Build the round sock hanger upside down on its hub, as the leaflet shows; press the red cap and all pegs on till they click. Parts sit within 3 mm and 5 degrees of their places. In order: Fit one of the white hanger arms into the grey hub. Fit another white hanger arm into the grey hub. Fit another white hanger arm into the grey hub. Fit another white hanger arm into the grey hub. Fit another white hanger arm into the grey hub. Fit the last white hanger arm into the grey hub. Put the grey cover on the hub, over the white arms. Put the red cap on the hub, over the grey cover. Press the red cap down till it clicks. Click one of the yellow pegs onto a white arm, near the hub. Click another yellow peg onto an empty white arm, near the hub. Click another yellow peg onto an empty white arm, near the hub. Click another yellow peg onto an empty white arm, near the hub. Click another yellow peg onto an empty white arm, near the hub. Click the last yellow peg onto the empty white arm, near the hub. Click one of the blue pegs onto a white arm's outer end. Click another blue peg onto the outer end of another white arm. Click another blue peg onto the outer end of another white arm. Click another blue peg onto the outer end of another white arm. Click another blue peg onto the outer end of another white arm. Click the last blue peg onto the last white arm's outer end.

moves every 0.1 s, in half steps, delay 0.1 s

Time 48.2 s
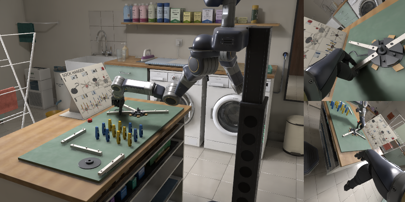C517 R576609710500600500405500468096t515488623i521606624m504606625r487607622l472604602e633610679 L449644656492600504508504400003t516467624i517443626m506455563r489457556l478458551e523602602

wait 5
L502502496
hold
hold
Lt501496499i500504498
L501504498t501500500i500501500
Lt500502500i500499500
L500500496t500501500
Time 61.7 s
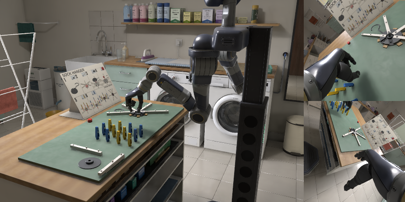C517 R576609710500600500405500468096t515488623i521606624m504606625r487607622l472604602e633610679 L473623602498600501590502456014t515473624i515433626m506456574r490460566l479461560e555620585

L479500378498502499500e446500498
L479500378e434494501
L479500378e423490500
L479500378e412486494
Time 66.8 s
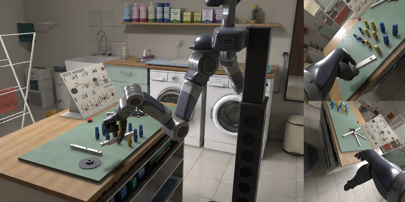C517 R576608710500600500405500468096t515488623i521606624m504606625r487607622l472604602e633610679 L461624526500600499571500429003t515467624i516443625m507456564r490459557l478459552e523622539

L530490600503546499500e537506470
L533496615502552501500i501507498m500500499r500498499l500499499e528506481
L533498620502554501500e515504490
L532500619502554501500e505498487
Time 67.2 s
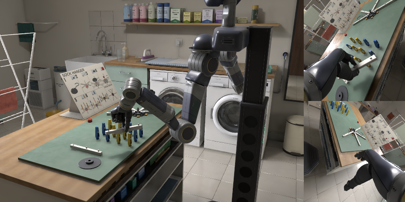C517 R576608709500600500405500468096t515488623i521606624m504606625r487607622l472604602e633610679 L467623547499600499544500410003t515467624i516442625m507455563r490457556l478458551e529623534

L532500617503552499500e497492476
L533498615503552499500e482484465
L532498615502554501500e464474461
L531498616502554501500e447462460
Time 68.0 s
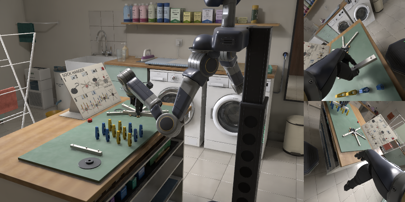C517 R576609709500600500405500468096t515488623i521606624m504606625r487607622l472604602e633610679 L482623602501600500461500408003t515466624i516442625m507455562r490457556l478458551e509612529

L532508619503554499500e429464573
L529524615504550502500e442468582
L528542608504548502500
L522552587504538502500
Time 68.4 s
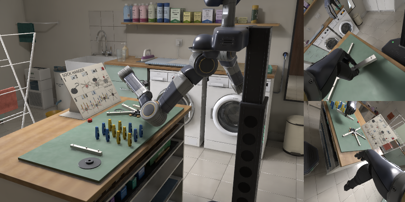C517 R576609710500600500405500468096t515488623i521606624m504606625r487607622l472604602e633610679 L488629627501600500429501430003t515466624i516442625m507455562r490457556l478458551e496604546

L515556560504526502500
L508542532504514502500
L503526511502506501500
hold
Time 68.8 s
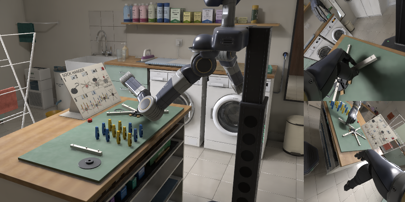C517 R576609710500600500405500468096t515488623i521606624m504606625r487607622l472604602e633610679 L490639635501600501420501440003t515466624i516442625m507455562r490457556l478458551e495604554

L501502498t502493498i501508497
hold
hold
hold
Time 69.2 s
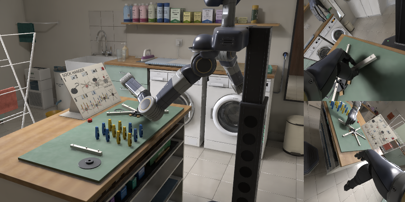C517 R576609710500600500405500468096t515488623i521606624m504606625r487607622l472604602e633610679 L490639635501600501420501440003t516467624i516442625m507455562r490457556l478458551e496604554

hold
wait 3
L500498496
hold
hold
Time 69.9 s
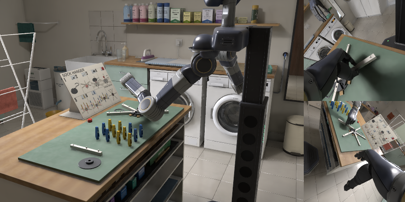C517 R576609710500600500405500468096t515488623i521606624m504606625r487607622l472604602e633610679 L490639635501600501420501440003t516467624i516442625m507455562r490457556l478458551e496604554

hold
L501504498500502500500
L499510497
L499512497
L501510498502502501500
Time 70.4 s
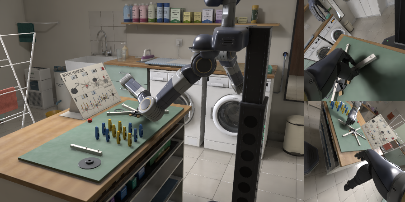C517 R576609710500600500405500468096t515488623i521606624m504606625r487607622l472604602e633610679 L490641635501600501420501440003t516467624i516442625m507455562r490457556l478458551e496605554

L502506496502510501500
L502502496500520500500
L501500498500522500500
L501500498500520500500
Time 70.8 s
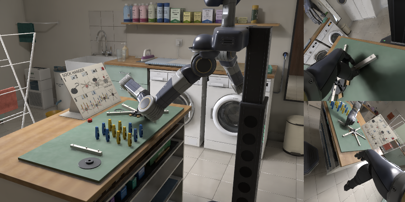C517 R576609710500600500405500468096t515488623i521606624m504606625r487607622l472604602e633610679 L490642635501600501414501449003t516467624i516442625m507455562r490457556l478458551e495604555

L501500498500506500500
L501502498500492500500t499492498i501507498
L500506496500486500500
L502508496500486500500
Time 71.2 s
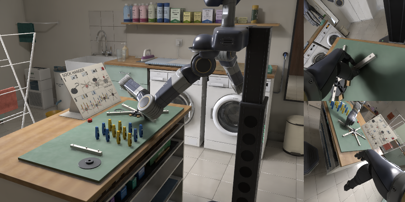C517 R576609710500600500405500468096t515488623i521606624m504606625r487607622l472604602e633610679 L490643635501600501413501450003t516467624i516442625m507455562r490457556l478458551e495603556

L501508498
hold
L501502498
hold
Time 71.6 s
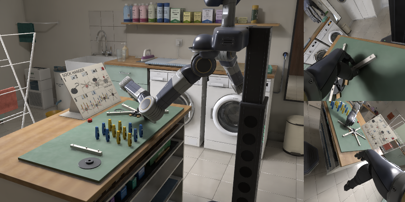C517 R576609710500600500405500468096t515488623i521606624m504606625r487607622l472604602e633610679 L490644635501600501416501446003t515466624i516442625m507455562r490457556l478458551e496605555

hold
Lt501495498i501506498
L501502498t500498499i500502499
Lt500501500i500499500
L500496496e495494497
L500486496500498500500t500502500i500498500e492492494
L497470494500494500500t500503500i499497500
L491444484500484500500t500506500i499493500m500500502r500501502l500501501
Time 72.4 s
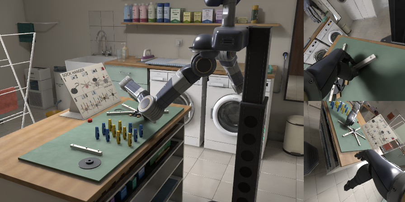C517 R576609710500600500405500468096t515488623i521606624m504606625r487607622l472604602e633610679 L490642635501600501416501445006t515469624i516440625m507455562r490457556l478458551e495603554

L480422469502470501500t500504500m500503504r500504504l501503503
L473422454500454500500m500500506r500501505l500501504
L467436444501444498500m500502506r500501503l500501503
L462462439500440500500m499500507r500499505l501501506
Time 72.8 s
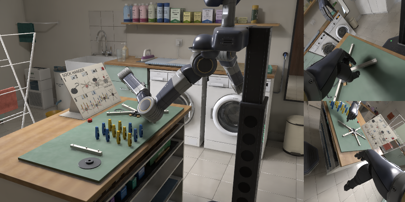C517 R576609710500600500405500468096t515488623i521606624m504606625r487607622l472604602e633610679 L486629629500600501430501428013t515473624i515433625m507457566r490460559l478460553e495604547

L462482439500438500500e535522444
L461494441500438500500m500499504
L462498439498438499500r500500502
L462500439498438499500
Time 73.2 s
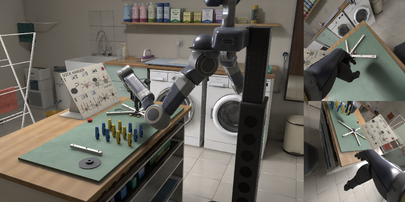C517 R576608710500600500405500468096t515488623i521606624m504606625r487607622l472604602e633610679 L477623616500600502471502404013t515473624i515433626m506457573r490459564l479461559e503609535

L461500441500438500500r500501501
L461500441499438502500r500501501
L462498439497438501500
L461498441498438499500
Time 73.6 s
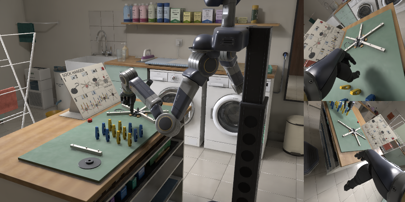C517 R576608710500600500405500468096t515488623i521606624m504606625r487607622l472604602e633610679 L467623601499600501525501403014t515473624i515433626m507457574r490460566l479461559e516616529

L461500441500438500500
L461500441499438502500e528512495
L462500439499438502500
L462498439500438500500
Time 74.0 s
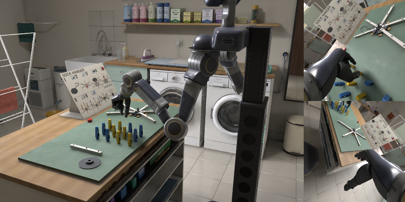C517 R576609710500600500405500468096t515488623i521606624m504606625r487607622l472604602e633610679 L458623588499600501567501426014t515473624i515433626m507457574r490460566l479461559e523619529

L461500441498438499500
L461500441498438499500
L463500442500438500500
L461498441500438500500
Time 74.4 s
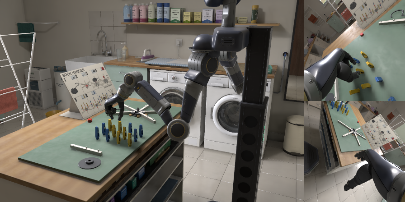C517 R576608710500600500405500468096t515488623i521606624m504606625r487607622l472604602e633610679 L451623577500600500591500459014t515473624i515433626m507457574r490460566l479461559e524620530

L461498441498438499500e481490497
L461500441497438501500e475488496
L462500439499438502500
L462498439500438500500
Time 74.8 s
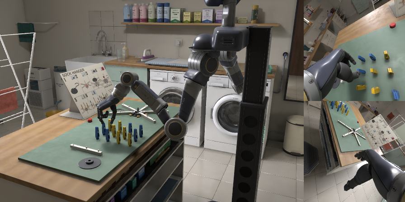C517 R576609710500600500405500468096t515488623i521606624m504606625r487607622l472604602e633610679 L442623564500600500600500506014t515473624i515433626m507457574r490460566l479461559e520618530

L461498441500438500500
L460500443500438500500
L461502441500438500500
L463514442498438499500e461474504
